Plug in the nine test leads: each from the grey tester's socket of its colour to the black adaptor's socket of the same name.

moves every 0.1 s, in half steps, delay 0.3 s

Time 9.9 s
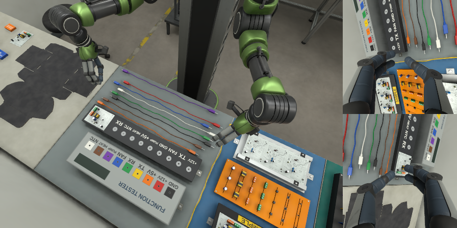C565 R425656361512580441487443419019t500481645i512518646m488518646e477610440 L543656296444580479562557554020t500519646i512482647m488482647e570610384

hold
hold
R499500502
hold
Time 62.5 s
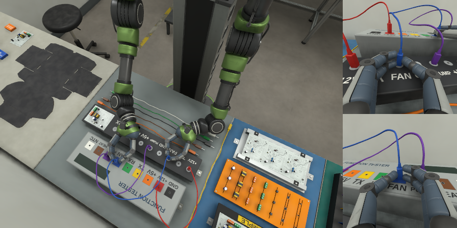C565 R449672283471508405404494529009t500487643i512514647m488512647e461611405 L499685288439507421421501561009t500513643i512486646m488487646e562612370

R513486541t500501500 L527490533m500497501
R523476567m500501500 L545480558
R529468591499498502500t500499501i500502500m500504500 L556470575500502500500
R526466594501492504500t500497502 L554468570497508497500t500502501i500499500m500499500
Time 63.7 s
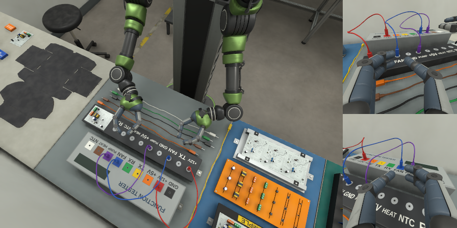C565 R455664311484514402403481513020t500481646i512518647m488518647e471610439 L513677305427513433434512574019t500519645i512482647m488483646e559609392

R491496586532484524500 L544488514499530466500
R487498585534486523500 L545490512500530464500
R485502584536486523500 L543490511501528462500
R481504582538486524500 L543492509499526461500
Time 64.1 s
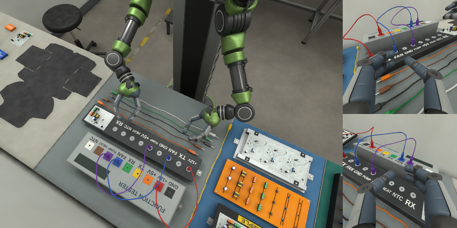C565 R454662325492527404405468499020t500481646i512518647m488518647e479607448 L520675308419525447452523584020t500519645i512482647m488482646e555608392

R480506580540486525500 L542494508500524460500
R479508577540486525500 L538498505500524460500
R478510575541488523500 L537500505500522460500
R476514572541486521500 L535502504498520459500
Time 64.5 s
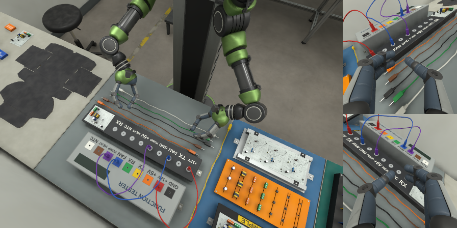C565 R452663339495546411411457483020t500481646i512518647m488518647e488604452 L527674310419543459471532590020t500519645i512482647m488482646e554608392

R474516567541486521500 L535504502498520457500
R473518565541486521500 L534506501498518457500
R473520563542484519500 L532508501498518457500
R474524561542484519500 L529510502496518456500
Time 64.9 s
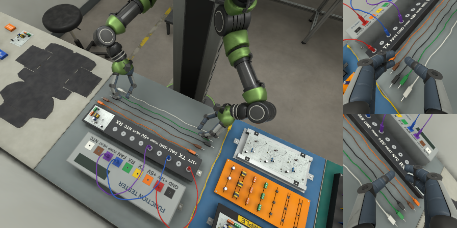C565 R448666352495564423419452466020t500481646i512518647m488518647e492602452 L533675311427561468491537592020t500519645i512482647m488482646e555608392

R473526558541482517500 L527512503497518454500
R474528555541482515500 L526514505499516455500
R476532551541482515500 L526516505500516453500
R476534544542482513500 L523516506500516453500
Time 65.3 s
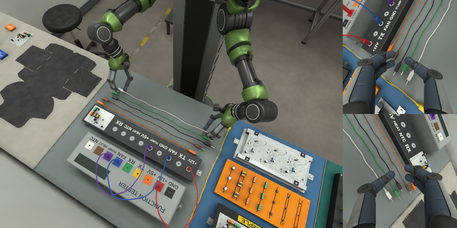C565 R444670362493580440428454448020t500481646i512518647m488518647e491603450 L539677311442577474510538592020t500519645i512482647m488482646e558608393

R477536541540482512500 L521518507502516454500
R479538535539480510500 L518520509502514454500
R483538530539480510500 L514522509503514456500
R486536521535480508500 L511522510502514458500
